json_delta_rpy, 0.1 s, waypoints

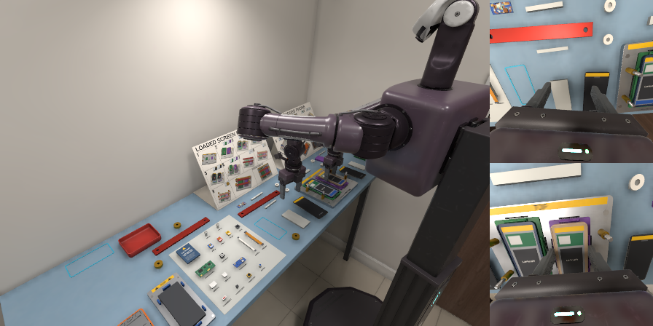R 432 -147 42, 0 1 -100, 21 -98 -1, 64. L 393 159 91, 0 0 -100, 1 -100 0, 79. Base. Camera -253 808 774, 72 -47 -51, -55 -84 -1

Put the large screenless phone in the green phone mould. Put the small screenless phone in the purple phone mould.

{"right": {"position": {"x": -0.8, "y": -1.3, "z": -5.6}, "grip": 0.50}, "left": {"position": {"x": -0.1, "y": 0.7, "z": 0.0}, "rotation": {"roll": 0.0, "pitch": 0.0, "yaw": 0.3}}, "base": {"forward": -0.4, "left": -0.7, "turn_left": -0.1}}
